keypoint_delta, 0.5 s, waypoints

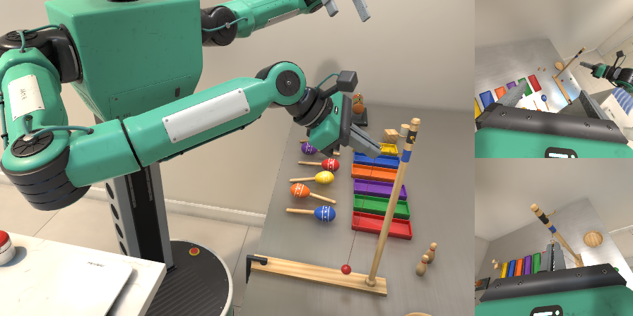R 238 347 570, 83 56 -4, -24 29 -93, 3. L 255 183 901, 31 66 -68, -79 -22 -57, 110. Camera 703, 0 54 84, 100 0 0

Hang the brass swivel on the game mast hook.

R513505500500501495502498504 L500500500500500500500500500
